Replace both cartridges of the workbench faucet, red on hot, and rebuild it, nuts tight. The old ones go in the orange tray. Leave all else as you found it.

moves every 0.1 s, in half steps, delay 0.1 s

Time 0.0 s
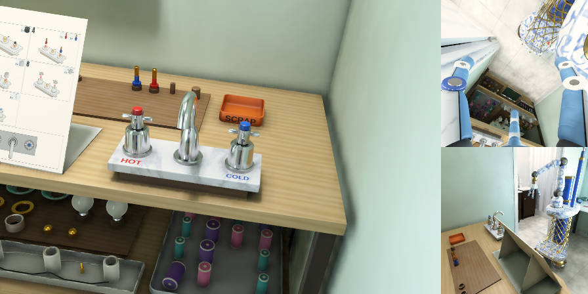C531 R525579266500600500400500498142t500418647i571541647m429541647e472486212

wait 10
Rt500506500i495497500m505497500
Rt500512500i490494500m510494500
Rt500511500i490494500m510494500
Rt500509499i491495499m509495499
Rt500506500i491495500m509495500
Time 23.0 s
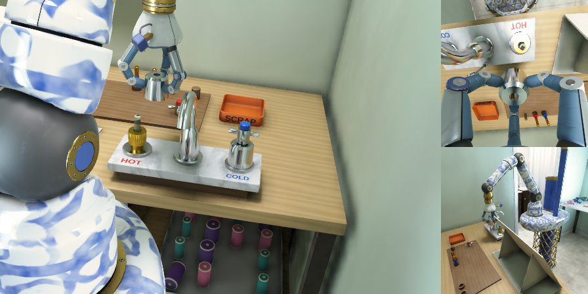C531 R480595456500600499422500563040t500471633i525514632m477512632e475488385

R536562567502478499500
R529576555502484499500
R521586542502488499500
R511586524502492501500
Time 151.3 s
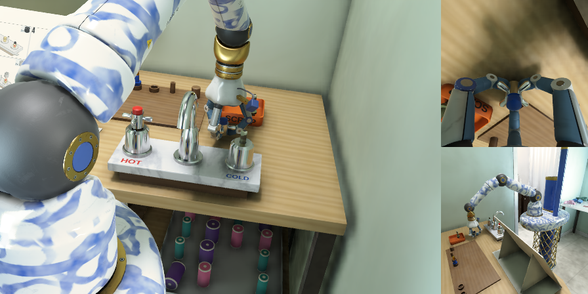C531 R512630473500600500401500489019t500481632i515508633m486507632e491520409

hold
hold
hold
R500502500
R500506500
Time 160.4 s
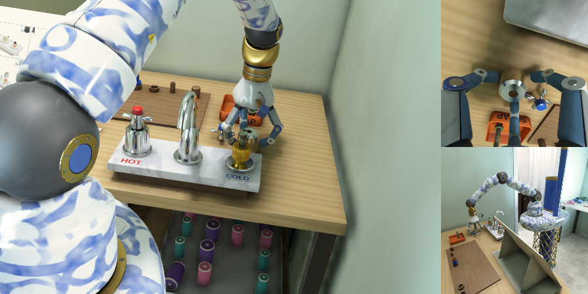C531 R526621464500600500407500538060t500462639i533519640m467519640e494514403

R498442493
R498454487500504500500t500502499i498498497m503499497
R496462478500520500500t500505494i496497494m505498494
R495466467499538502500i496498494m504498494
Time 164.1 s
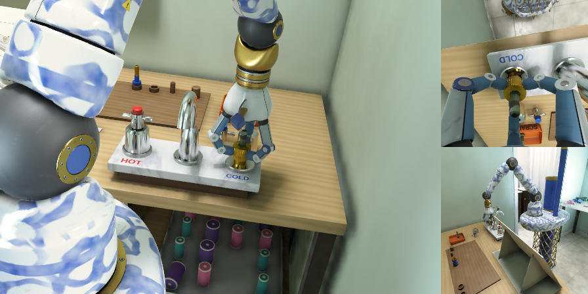C531 R520614429500600500413500549027t500479632i518512632m481509632e488491383

R501498498500400500500
R501498498500400500500
R501498498500400500500
R501498496500400500500
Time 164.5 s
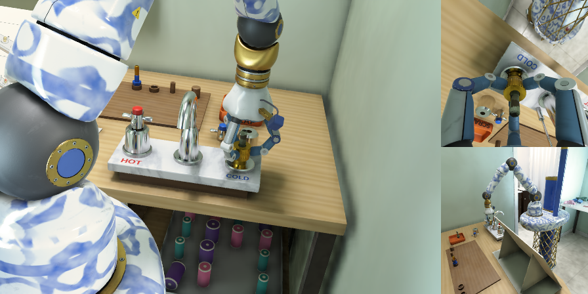C531 R520614429500600499401500487027t500479632i518512632m481509632e493492380

R501498496502402501500
R501498496502402501500t500509495i486490491m516494490
R501498496500400500500t500503498i495496497m506498497
R501498496500414500500t500499500i501500500m500501500e542510473
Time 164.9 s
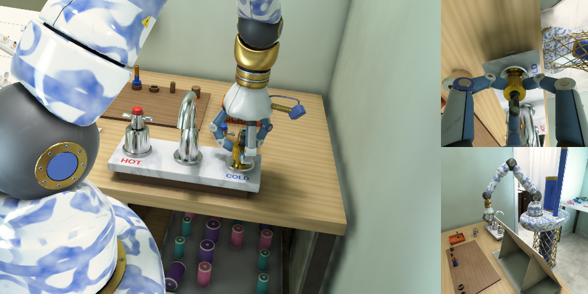C531 R520614429500600500442500419028t500478632i519511633m480509633e499493376

R502498499500484500500t500499500i501501500m499501500e537510476
R502498499500558500500t500499500i502501500m499501500
R501500498500594500500t500498500i502502500m499501500
R500500500500602500500t500496499i504502500m498500499
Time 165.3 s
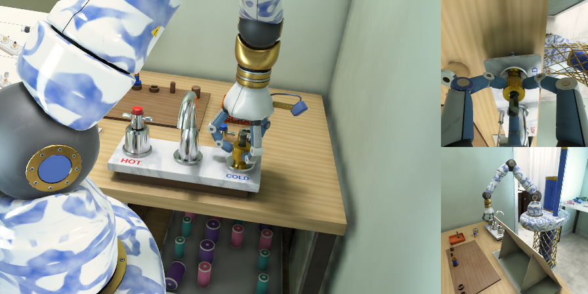C531 R520614429500600500420500440033t500476632i520513633m478512634e501493375

R500500500500602500500i503502500m498501499
R500500500500602500500t500498500
R500500500500602500500
R500498500500600500500
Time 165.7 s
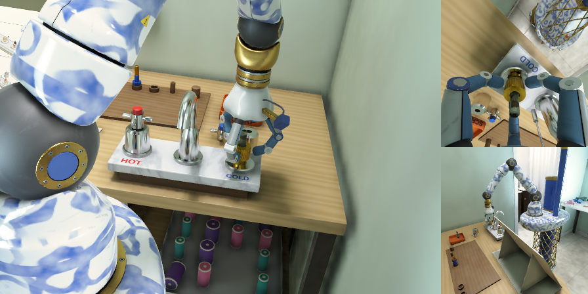C531 R520614429500600500402500522039t500473632i523515633m476513633e496492378

R499498502500600500500m500501500
R498500501500602500500i501499500
R500500500500602500500
R500500500500600500500t500503501i498498500m503499500
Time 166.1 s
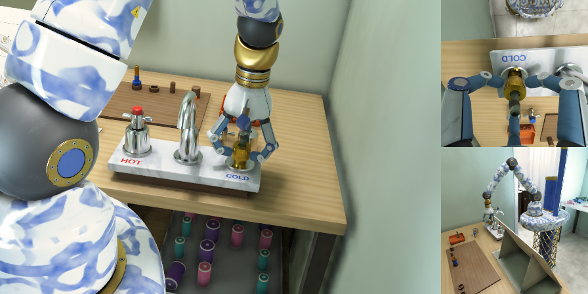C531 R520614429500600500444500583039t500473632i524514633m476513633e490491382

R500500500500600500500t500505501i496497500m505498500
R500500500499594502500i495498500
R500500500500558500500t500504500i495498500m505498500
R500500500500520500500t500499499i499500499m501499499
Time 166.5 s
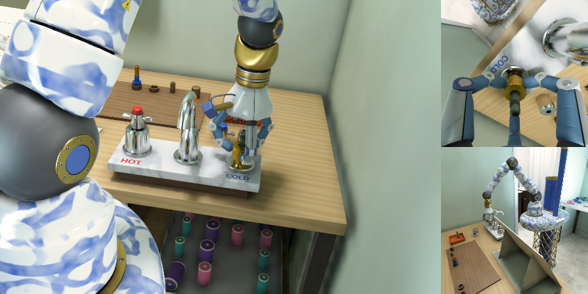C531 R520614429500600500495500600030t500477633i521512633m480512633e486491384

Rt500504496i492495494m507495495
Rt500509493i485492489m514491490
R500500500500492500500t500508495i487493492m512493492
R501498498500458500500t500506497i490494494m510494494
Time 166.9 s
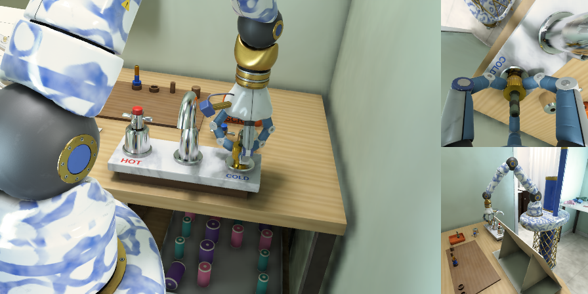C531 R520614429500600500489500599028t500478631i519511632m481511632e486491385

R501498498500420500500t500505498i491495495m509495495
R501498498500402500500
R501498498500398500500
R501498498500398500500t500506497i490494494m510494494
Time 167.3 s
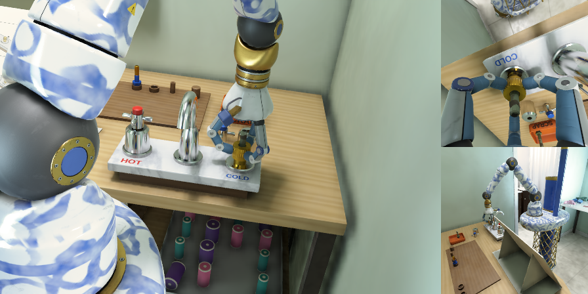C531 R520614429500600500426500568028t500478631i519511632m481511632e491491382

R501498498500398500500
R501498498500400500500
R501498498500400500500
R501498498500398500500
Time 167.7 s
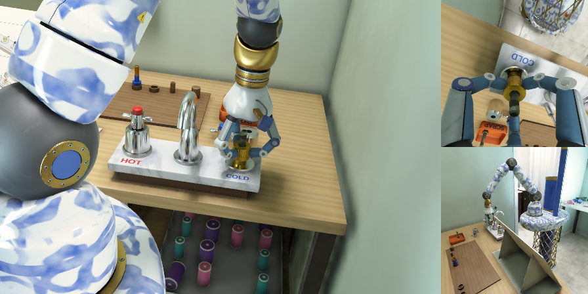C531 R520614429500600500400500509028t500478632i519511632m481510632e496492378

R501498498500398500500
R501498498500398500500
R502498499500398500500t500504498i493495496m508496496
R502498499500400500500t500501499i498498499m503499499
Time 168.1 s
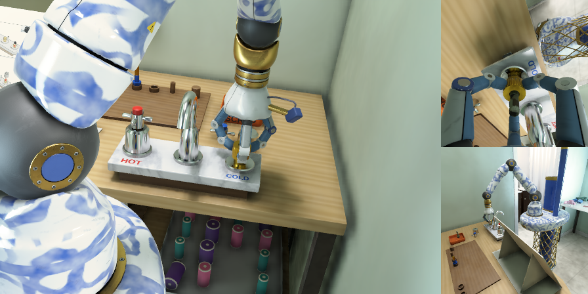C531 R520614429500600500422500437028t500478632i519511632m481510632e502493374

R501498498500414500500t500499500i501500500m500501500
R501498498500482500500t500499500i501501500m499501500e517504486
R501498498502558501500t500498500i502501500m499501500
R500498500502594501500t500498500i502501500m499501500
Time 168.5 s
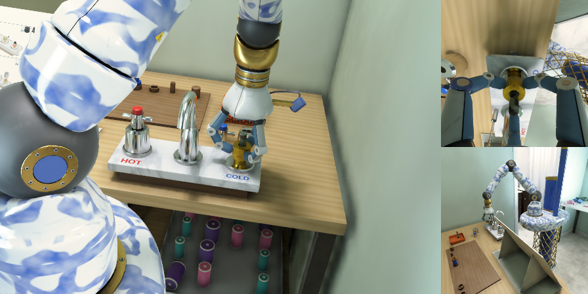C531 R520613429500600500426500433033t500475632i521512632m478512633e504494372

R499500502500602500500t500497499m498501499
R502500501499602502500t500498500i502501500
R500500500500602500500
R500500500500602500500
